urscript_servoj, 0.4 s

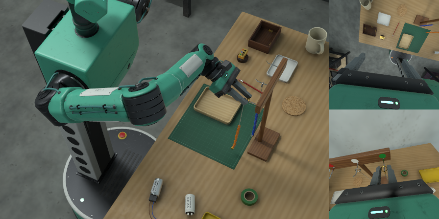R joints 123 3 -114 108 -120 79 -64, 600 70 384, 83 -5 -55, -7 -100 0, 19. L joints -1 124 19 93 125 -102 13, 451 516 560, 0 0 -100, 0 -100 0, 110. Torso joints 715. Base. Camera 840 -857 1722, -29 48 -83, 89 44 -5
servoj([2.1475, 0.0542, -1.9871, 1.8898, -2.0947, 1.3715, -1.1120]) # right
rq_move(210) # right
servoj([-0.0188, 2.1577, 0.3250, 1.6277, 2.1897, -1.7871, 0.2323]) # left
rq_move(0) # left
set_torso([0.715])
set_base([0.000, 0.000, 0.0000])

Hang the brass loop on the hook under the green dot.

servoj([2.1347, 0.0591, -2.0001, 1.8728, -2.1130, 1.3497, -1.1268]) # right
rq_move(162) # right
set_base([0.000, 0.000, 0.0004])
